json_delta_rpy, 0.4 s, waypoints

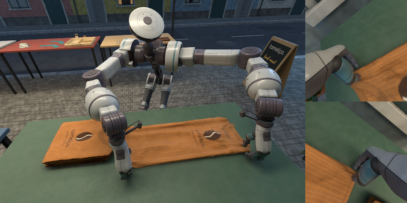R 912 134 33, -31 -14 -94, 85 39 -34, 21, tips 22 38 153, 30 79 155, 6 80 155. L 657 690 35, -31 -14 -94, -85 -39 34, 23, tips 21 -36 153, 29 -80 155, 6 -78 154. Base. Camera 1234 371 690, -76 -25 -60, -30 95 -2

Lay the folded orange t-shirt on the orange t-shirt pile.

{"right": {"position": {"x": -4.4, "y": -2.7, "z": 77.1}, "rotation": {"roll": 0.0, "pitch": -0.1, "yaw": 0.0}, "grip": 0.35, "thumb": {"thumb_x": -0.2, "thumb_y": -10.3, "thumb_z": 0.4}, "index": {"index_x": -0.7, "index_y": 9.9, "index_z": 0.2}, "middle": {"middle_x": 0.0, "middle_y": 9.3, "middle_z": -0.2}}, "left": {"position": {"x": -4.7, "y": -2.2, "z": 77.1}, "rotation": {"roll": 0.0, "pitch": -0.1, "yaw": 0.0}, "grip": 0.35, "thumb": {"thumb_x": 0.0, "thumb_y": 9.2, "thumb_z": 0.3}, "index": {"index_x": 0.5, "index_y": -8.6, "index_z": -0.1}, "middle": {"middle_x": -0.1, "middle_y": -11.9, "middle_z": 0.9}}}
